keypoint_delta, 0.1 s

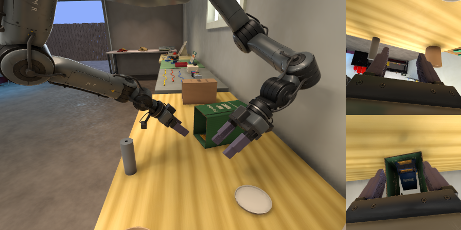R 26 362 686, 68 70 21, -29 0 96, 80. L 135 295 442, -70 69 -17, 24 0 -97, 60. Base. Camera 447, -1 40 91, 100 3 0

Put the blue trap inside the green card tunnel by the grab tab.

R501501500499499500499499500 L500500500501500500501500500 B500500500
